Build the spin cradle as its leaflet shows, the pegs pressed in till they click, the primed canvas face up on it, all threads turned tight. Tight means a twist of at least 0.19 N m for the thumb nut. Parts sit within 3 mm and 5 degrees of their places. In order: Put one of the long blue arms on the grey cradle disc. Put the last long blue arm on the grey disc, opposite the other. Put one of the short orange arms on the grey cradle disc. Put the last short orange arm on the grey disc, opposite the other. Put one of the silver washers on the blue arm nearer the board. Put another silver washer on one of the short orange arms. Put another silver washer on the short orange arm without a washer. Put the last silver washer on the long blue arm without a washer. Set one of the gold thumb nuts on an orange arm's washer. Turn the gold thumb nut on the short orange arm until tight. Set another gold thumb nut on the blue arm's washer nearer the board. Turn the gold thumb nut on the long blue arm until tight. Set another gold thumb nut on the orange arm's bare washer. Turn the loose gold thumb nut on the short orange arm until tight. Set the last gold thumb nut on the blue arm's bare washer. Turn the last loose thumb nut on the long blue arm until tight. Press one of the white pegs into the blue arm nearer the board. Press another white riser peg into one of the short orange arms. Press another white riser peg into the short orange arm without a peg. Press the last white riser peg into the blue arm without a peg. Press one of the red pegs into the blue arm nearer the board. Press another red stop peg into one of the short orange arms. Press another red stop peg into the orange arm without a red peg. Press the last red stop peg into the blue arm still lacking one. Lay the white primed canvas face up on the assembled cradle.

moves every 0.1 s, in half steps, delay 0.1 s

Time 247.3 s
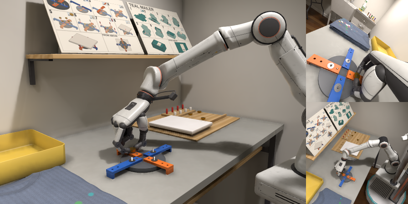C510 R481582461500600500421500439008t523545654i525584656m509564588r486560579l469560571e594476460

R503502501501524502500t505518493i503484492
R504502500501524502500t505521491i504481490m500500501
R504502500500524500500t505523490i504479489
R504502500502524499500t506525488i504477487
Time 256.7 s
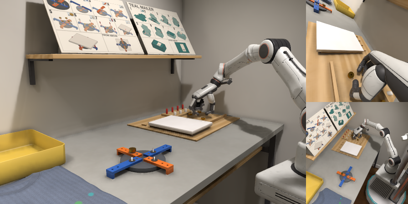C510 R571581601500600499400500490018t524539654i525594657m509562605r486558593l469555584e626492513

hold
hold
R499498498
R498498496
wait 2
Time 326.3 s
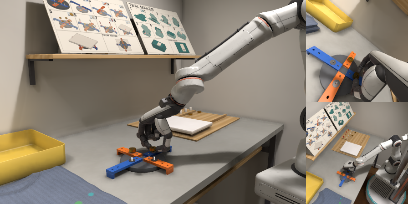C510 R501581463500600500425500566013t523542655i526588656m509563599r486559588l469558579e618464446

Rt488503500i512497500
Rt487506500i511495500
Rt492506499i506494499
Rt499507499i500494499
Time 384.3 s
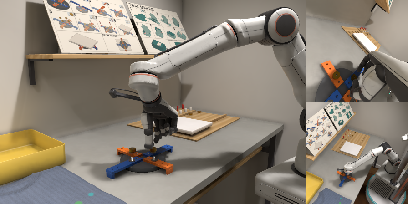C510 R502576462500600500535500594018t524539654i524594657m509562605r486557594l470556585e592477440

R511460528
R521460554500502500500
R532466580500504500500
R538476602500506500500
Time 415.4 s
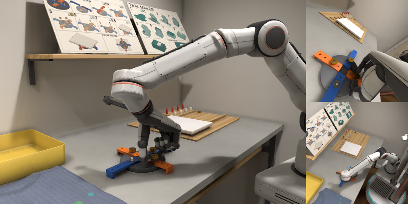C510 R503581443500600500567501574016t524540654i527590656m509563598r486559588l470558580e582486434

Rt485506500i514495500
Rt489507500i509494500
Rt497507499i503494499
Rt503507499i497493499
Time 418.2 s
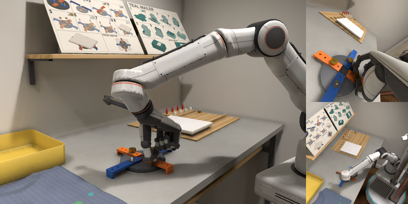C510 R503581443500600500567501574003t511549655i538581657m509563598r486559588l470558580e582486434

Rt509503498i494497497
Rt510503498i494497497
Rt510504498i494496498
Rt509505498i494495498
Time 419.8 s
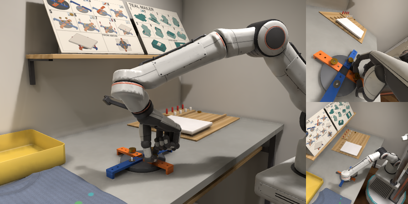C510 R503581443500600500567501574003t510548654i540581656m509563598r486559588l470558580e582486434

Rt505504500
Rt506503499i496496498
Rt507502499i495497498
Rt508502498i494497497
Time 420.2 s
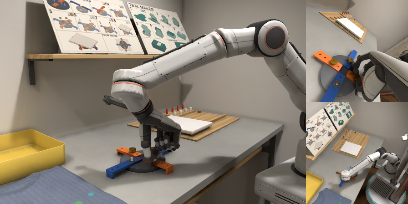C510 R503581443500600500567501574003t513548655i537581657m509563598r486559588l470558580e582486434

Rt509502498i494497497
Rt509503498i494497498
Rt509504498i494496498
Rt508505498
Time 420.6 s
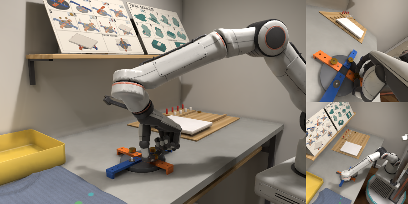C510 R503581443500600500567501574008t521545655i528584657m509563598r486559588l470558580e582486434

Rt507505498i498495498
Rt503498500i498502500
Rt502496500i499505500
R501500502t500496500
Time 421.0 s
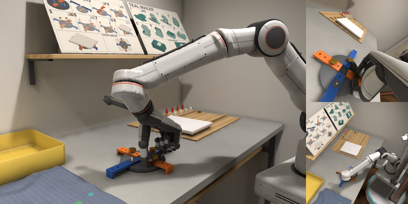C510 R503581443499600500567501574012t526542655i525587657m509563598r486559588l470558580e582486434

Rt495497500i505503500
Rt488501500i511499500
Rt485505500i514495500
Rt488507499i510493499
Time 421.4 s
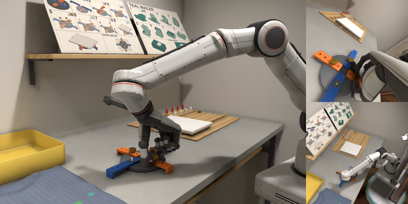C510 R503582443500600500567501574014t517541655i534589657m509563598r486559588l470558580e582486434

Rt495507499i504494499
Rt502507499i498493498
Rt505507499i495493498
Rt506505500
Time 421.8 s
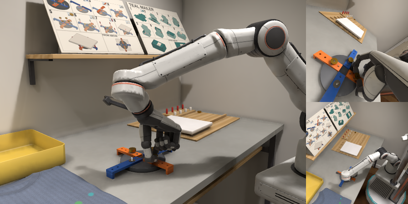C510 R503582443500600500567501574001t511550654i539580656m509563598r486559588l470558580e582486434

Rt505503499
Rt506502499i496497498
Rt507502498i495497498
Rt508502498i493498497
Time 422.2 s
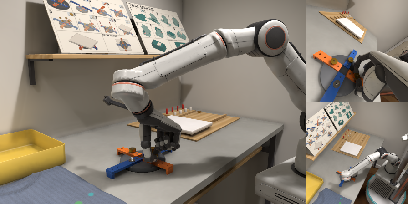C510 R503582443500600500567501574003t513548655i537581656m509563598r486559588l470558580e582486434

Rt509502498i493497497
Rt510503498i494496498
Rt509505498i495496498
Rt507506498
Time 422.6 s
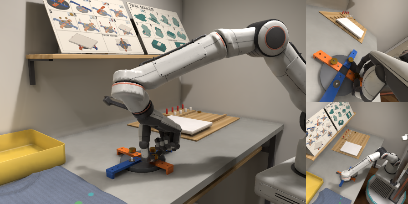C510 R503582443500600500567501574009t522544655i528584656m509563598r486559588l470558580e582486434

Rt504500500i498501500
Rt503497500i500504500
Rt502496500i499505500
Rt497497500i502503500
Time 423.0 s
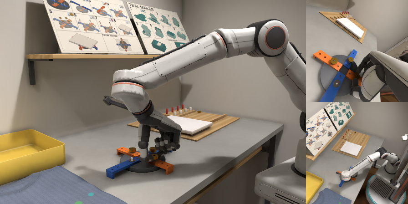C510 R503582443500600500567501574013t526542655i525587656m509563598r486559588l470558580e582486434

Rt490499500i508500500
Rt485503500i513496500
Rt486506500i513494500
Rt492507499i507494499
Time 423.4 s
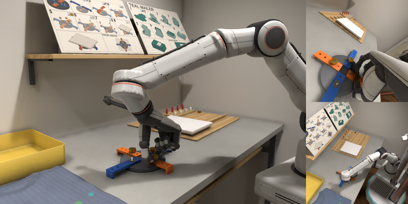C510 R503582443500600500567501574013t514542655i536587657m509563598r486559588l470558580e582486434

Rt500507499i501494499
Rt505508499i496493498
Rt505507499i495493498
Rt505504499i496495498
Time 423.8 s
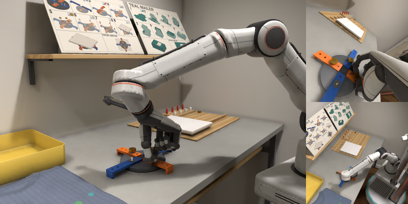C510 R503582443500600500567501574001t511549654i539580656m509563598r486559588l470558580e582486434

Rt505503499i496496498
Rt507502499i495497498
Rt508502498i494498497
Rt510502498i494497498
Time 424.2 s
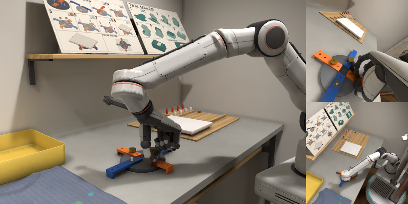C510 R503581443500600500567501574004t514548655i535582657m509563598r486559588l470558580e582486434

Rt510503498i494497498
Rt509504498i494496498
Rt508506498
Rt507506498
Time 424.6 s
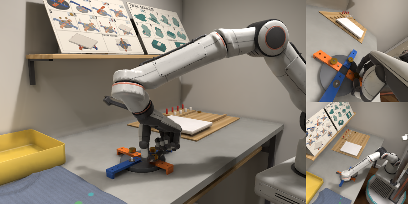C510 R503582442500600500567501574009t522544655i527585657m509563598r486559588l470558580e582486434

Rt504498500i499502500
Rt502496500i499505500
Rt500496499i500505499
Rt493498499i506502499
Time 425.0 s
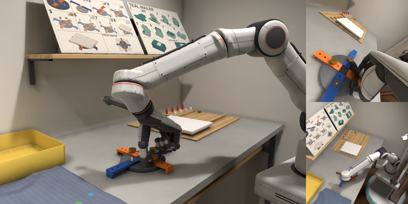C510 R503582443500600500567501574014t526541655i525588656m509563598r486559588l470558580e582486434

Rt487502500i512498500
Rt485505500i514494500
Rt490507500i510494500
Rt497507499i503494499
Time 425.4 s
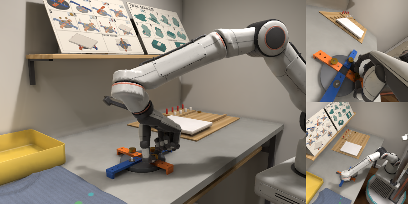C510 R503582443500600500567501574008t510544654i541584656m509563598r486559588l470558580e582486434

Rt503508499i497493499
Rt505508499i495492498
Rt505505500i496495499
Rt505504499i496496498
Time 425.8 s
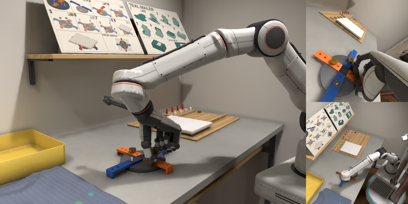C510 R503581443500600500567501574002t511549655i539580656m509563598r486559588l470558580e582486434

Rt506503499i496496498
Rt507503498i495496497
Rt508503498i495497497
Rt508503498i494497497
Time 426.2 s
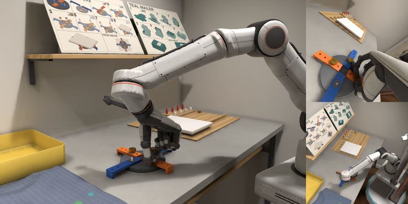C510 R503581443500600500567501574005t513547655i536582657m509563598r486559588l470558580e582486434

Rt508504498
Rt508504498i496496498
Ri497495498
Rt503499500i499501500
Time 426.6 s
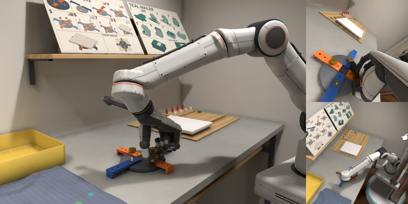C510 R503582443500600500567501574008t520545655i530585657m509563598r486559588l470558580e582486434

Rt500496500i500504500
Rt500496499i501504499
Rt497497499i504502499
Rt493501500i508499500
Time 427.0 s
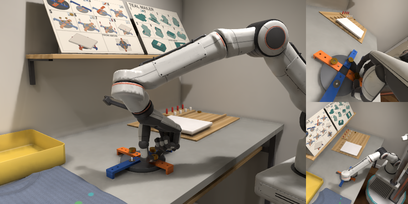C510 R503582443500600500567501574015t520540654i531589656m509563598r486559588l470558580e582486434

Rt490504500i510496500
Rt491505500i508495500
Rt496506500i503495500
Rt501507499i498494499
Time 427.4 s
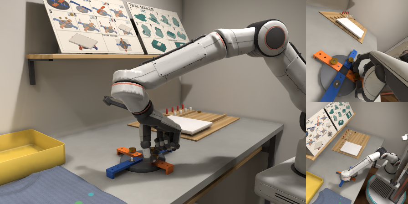C510 R503582443500600500567501574008t509545654i541584656m509563598r486559588l470558580e582486434

Rt505508499i495492498
Rt506505499
hold
Ri497496498
hold
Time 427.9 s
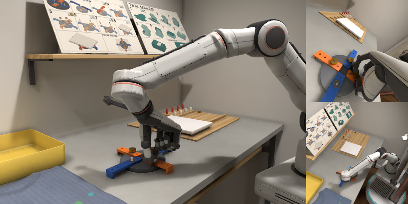C510 R503582443500600500567501574002t512549654i539580656m509563598r486559588l470558580e582486434

Rt504504499
Rt505504499i497496498
Rt505503499
Ri497496498
Ri497496498
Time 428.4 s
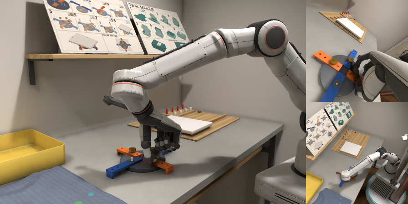C510 R503582443500600500567501574003t513548655i537581656m509563598r486559588l470558580e582486434

Rt501500500i499500500
Rt499497500i501502500
Rt498496500i503504500
Ri503503499
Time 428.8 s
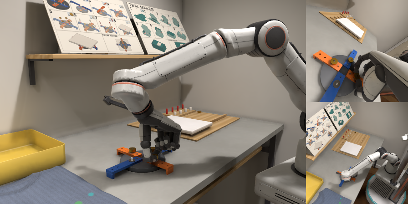C510 R503582443500600500567501574006t512546655i537583657m509563598r486559588l470558580e582486434

Rt498499500i503501500
Rt497501500i502499500
Rt497502500i502498500
Rt499503499i501497499
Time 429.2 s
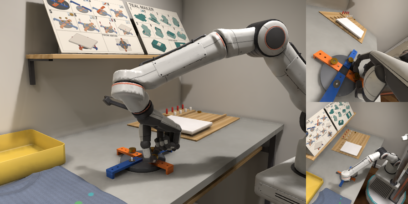C510 R503582443500600500567501574008t509545655i541585656m509563598r486559588l470558580e582486434

Rt502505499i498496499
Rt505507499i496494499
Rt506507499i495493498
Rt505504499
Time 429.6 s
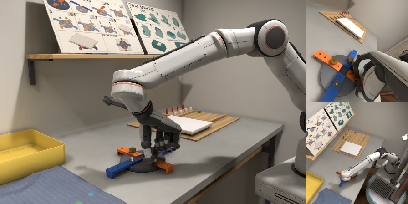C510 R503582443500600500567501574002t510549654i540581656m509563598r486559588l470558580e582486434

hold
Ri497495498
hold
hold
Rt505504499
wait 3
Rt502504499i498496498
Rt499500499i500500499
Rt497497500i502503500
Rt499496500i501504500
